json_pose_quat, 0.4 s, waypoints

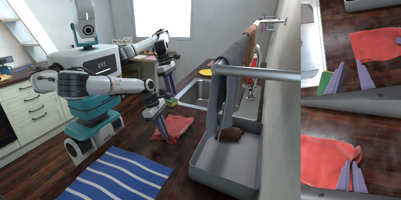R 489 12 929, 31 9 -95, 6 -100 -7, 7. L 417 229 1044, 26 1 -97, 4 -100 0, 32. Base. Camera 823 -566 1444, -52 73 -44, 83 55 -6
{"right": {"position": [0.489, 0.012, 0.929], "rotation": [0.042, -0.986, -0.023, -0.158], "gripper": 0.007}, "left": {"position": [0.417, 0.229, 1.044], "rotation": [0.003, -0.991, -0.018, -0.129], "gripper": 0.032}, "base": [0.000, 0.000, 0.000]}

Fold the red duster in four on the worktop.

{"right": {"position": [0.489, 0.015, 0.927], "rotation": [0.050, -0.986, -0.025, -0.157], "gripper": 0.002}, "left": {"position": [0.417, 0.229, 1.043], "rotation": [0.004, -0.992, -0.018, -0.128]}}
